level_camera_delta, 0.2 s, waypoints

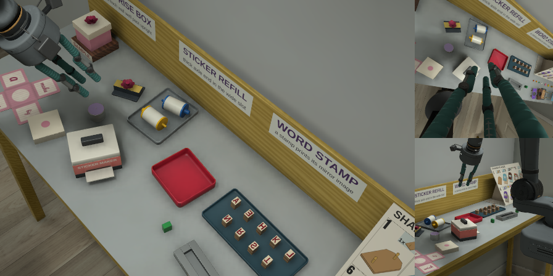R -223 778 739, 47 87 15, 83 -49 26, 32. Base. Camera 1884, 4 79 61, 100 -5 0

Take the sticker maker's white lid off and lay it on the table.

R500505500500500500500
